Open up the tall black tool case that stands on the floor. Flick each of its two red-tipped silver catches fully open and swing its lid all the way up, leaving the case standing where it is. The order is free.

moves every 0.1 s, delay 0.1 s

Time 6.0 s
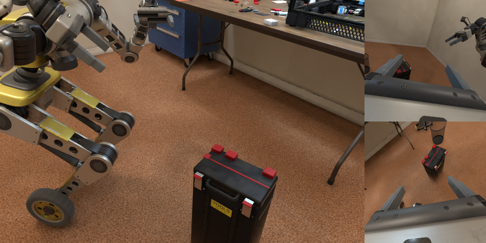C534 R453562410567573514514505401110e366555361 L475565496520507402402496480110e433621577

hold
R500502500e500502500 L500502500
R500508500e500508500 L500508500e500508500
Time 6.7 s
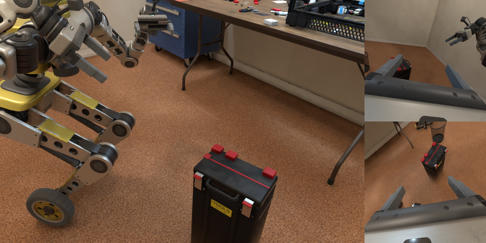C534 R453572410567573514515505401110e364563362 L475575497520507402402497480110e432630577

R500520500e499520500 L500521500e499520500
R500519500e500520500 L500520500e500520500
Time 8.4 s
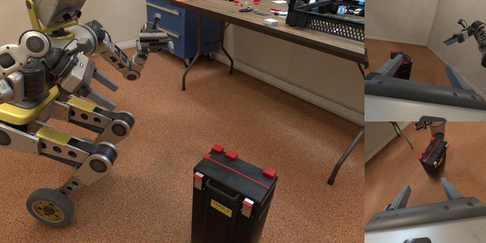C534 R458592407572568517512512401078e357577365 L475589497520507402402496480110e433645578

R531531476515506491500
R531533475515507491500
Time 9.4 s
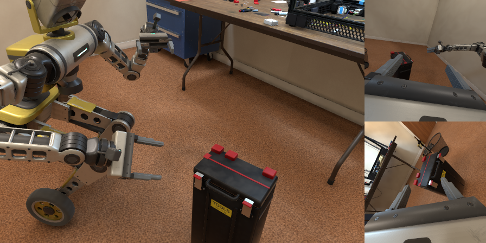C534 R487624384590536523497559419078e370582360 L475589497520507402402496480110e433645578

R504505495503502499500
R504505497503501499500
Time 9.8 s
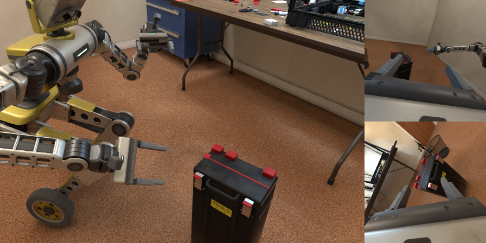C534 R489626383591534522496562422078e372585360 L475589497520507402402496480110e433645578

R505505497503501499500e502511499 Le500501500
R504505497502501499500e502511500 Le500501499
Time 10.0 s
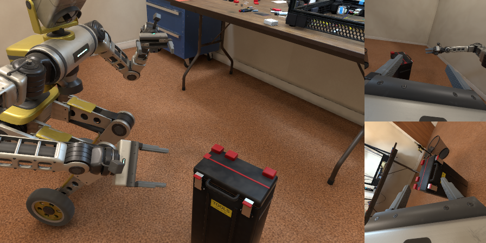C534 R490627382592533522495564423078e372587359 L475589497520507402402496480110e433645578

R504505495502501499500e501511500 Le500502499
R505506496503501499500e502512500 Le499501499
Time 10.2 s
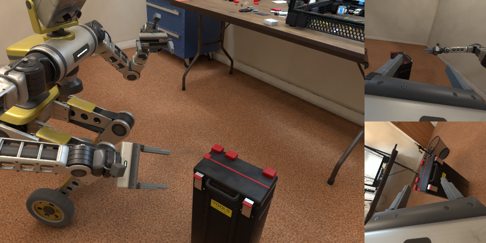C534 R491628381592532521495565424078e373589359 L475589497520507402402496480110e434645577

R506507496504502499500e504510501
R507508496504503499500e506509500 Le500501500
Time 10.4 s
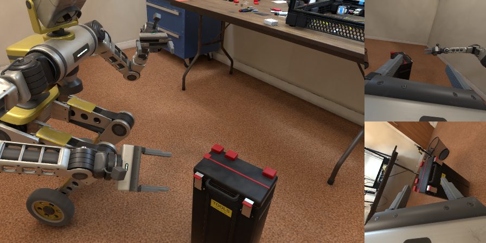C534 R492629380593531521494567426078e374591359 L475589497520507402402496480110e434645577

R506508497504502499500e508503500
R506507497504502499500e511495498
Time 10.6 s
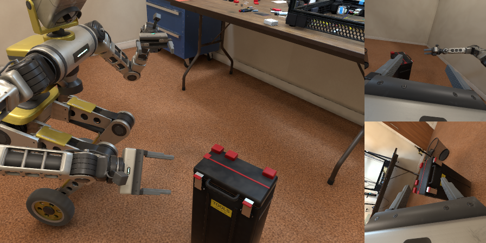C534 R494631379594529519493569428078e375592359 L475589497520507402402497480110e434645577

R506509496505502499500
R506507495504503499500
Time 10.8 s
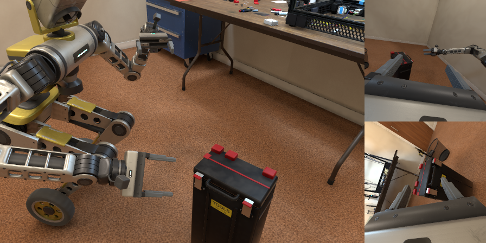C534 R496633379594527519493572431078e378590359 L475589497520507402402497480110e434645577

R506508495504503499500
R510512493506504498500
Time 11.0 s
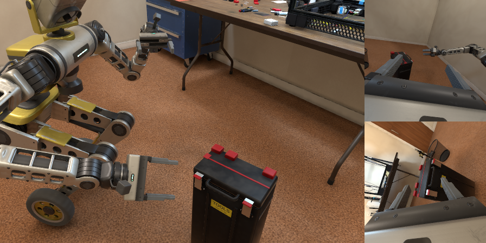C534 R497634378595526518492574433078e381589358 L475589497520507402402496480110e434645577

R517518490510508496500
R521522489513511495500
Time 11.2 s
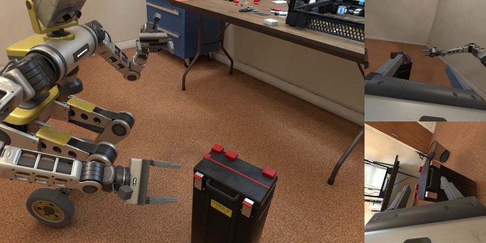C534 R500637376596523516491578438078e388587358 L475589497520507402402496480110e434645577

R521523489514512495500e543503504 Le499500500
R521521491513512495500e536513506 Le498500500
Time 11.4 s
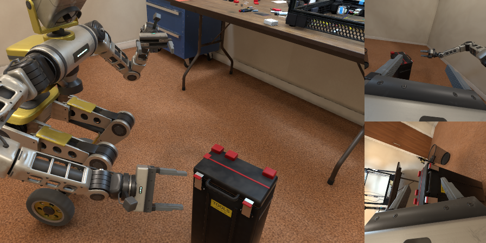C534 R504643374598518510489584447078e398587359 L475589497520507402402496480110e434645577

R520520493513512495500e529519507
R519519495512513494500e528523509
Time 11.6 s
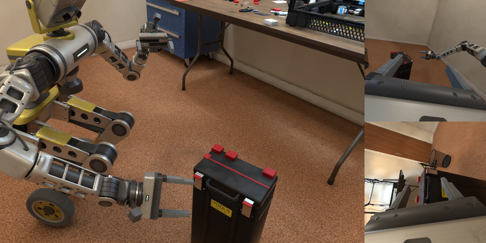C534 R510648372599513500488591460078e405591361 L475589497520507402402496480110e433645577

R518518496512513494500e525525510
R518517497511513494500e521525511
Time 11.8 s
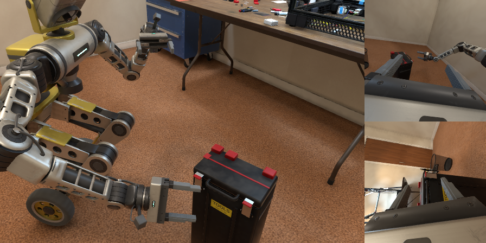C534 R513651371599509494489594467078e410596363 L475589497520507402402496480110e433645577

R518515498511514495500e523522513
R517513500511514495500
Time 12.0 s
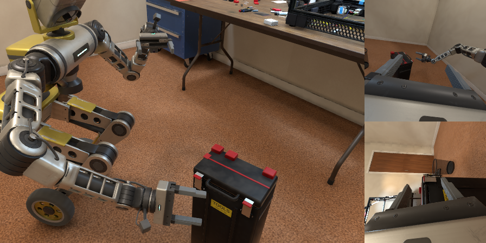C534 R517655371599506484490597477078e416602366 L475589497520507402402496480110e433645577

R516512501510514494500
R514511501509512494500
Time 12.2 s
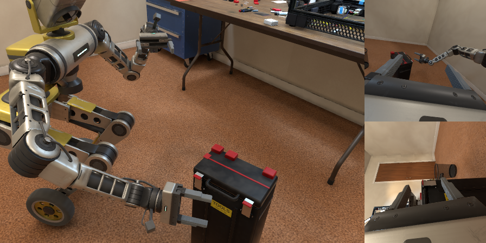C534 R521658371597504474493599486078e421606370 L475589497520507402402496480110e433645577

R511509502507510495500
R508506502505508497500
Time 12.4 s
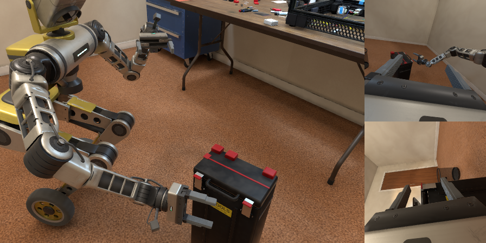C534 R524660371594501466496600493078e425610373 L475589496520507402402496480110e433645577

R505503502503505498500
R503501501501503499500
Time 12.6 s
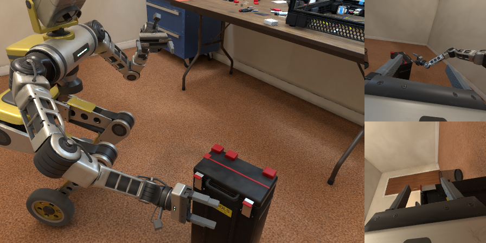C534 R526661371592500460498600497078e426611375 L475589497520507402402496480110e433645577

hold
hold
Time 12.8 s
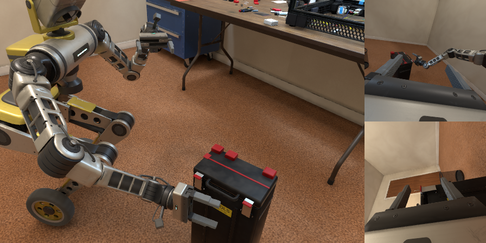C534 R526662372591500459498600497078e427612375 L475589497520507402402496480110e433645577

hold
R505500501501498500500
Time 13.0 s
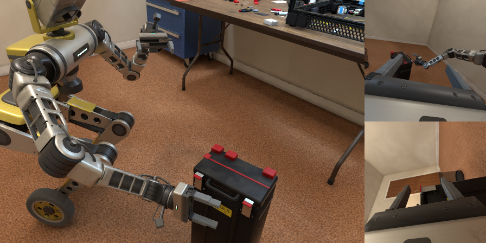C534 R526662372591500459498600497078e427612375 L475589497520507402402496480110e433645577

R512501503502495499500
R521501506502491499500
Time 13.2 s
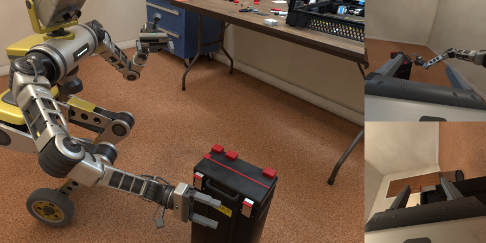C534 R528662372592501461499600498078e428612376 L475589497520507402402496480110e433645577

R527501508502488499500
R529500509502487498500
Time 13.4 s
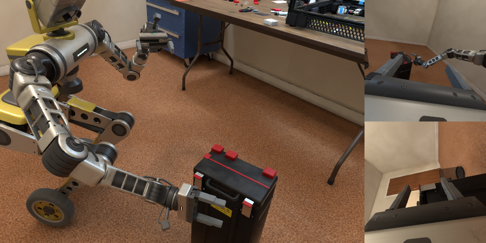C534 R533662373595500469500600500078e430613379 L475589497520507402402496480110e433645577

R526501509502488499500e516503515
R520501507501491500500e513502513
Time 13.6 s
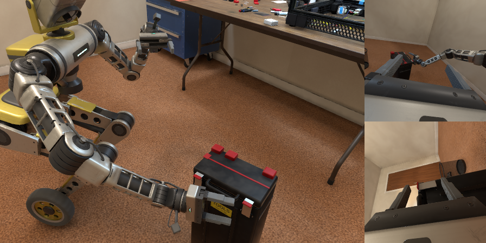C534 R539662375598499478501600501078e434614382 L475589496520507402402496480110e433645577

R516499505501493499500e511503512
R510501503501495500500
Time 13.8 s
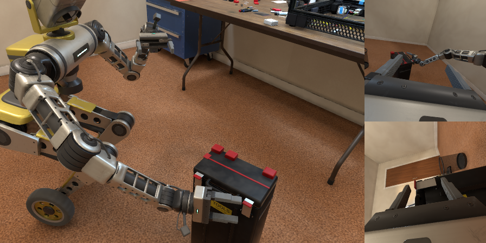C534 R543662377599499484501600502078e436615385 L475589496520507402402496480110e433645577

R506500502500497500500
R503499501
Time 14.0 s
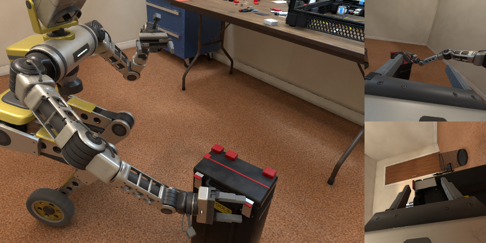C534 R545662378599499488501600503078e437615386 L475589497520507402402496480110e434645577

hold
hold
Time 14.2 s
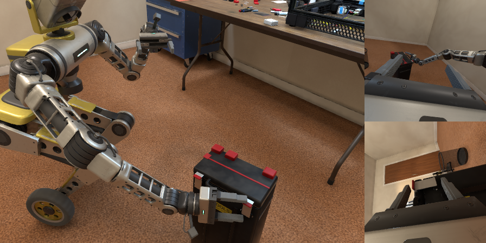C534 R546662378599499489501600503078e437615386 L475589497520507402402496480110e434645577

R499504500500500500469
R499507500
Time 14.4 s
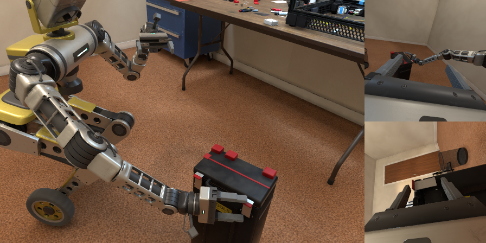C534 R546662378599499488501600503076e437615387 L475589497520507402402497480110e434645577

R498510501503501499500
R498512501507503496500
